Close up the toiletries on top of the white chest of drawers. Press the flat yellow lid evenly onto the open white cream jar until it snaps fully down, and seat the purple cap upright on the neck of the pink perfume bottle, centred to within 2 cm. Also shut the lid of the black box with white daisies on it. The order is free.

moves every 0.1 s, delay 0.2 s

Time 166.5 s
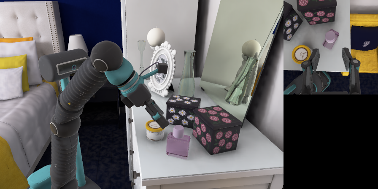C523 R512577381560579510517500401052e428603416

hold
hold
hold
hold
hold
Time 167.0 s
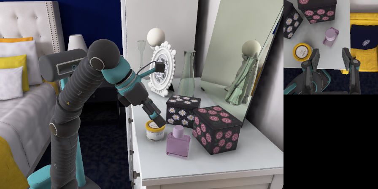C523 R512577381559580510517500401052e429603416

hold
hold
hold
hold
hold
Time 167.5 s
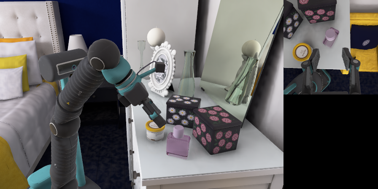C523 R512577381559580510517500401052e429603416

done
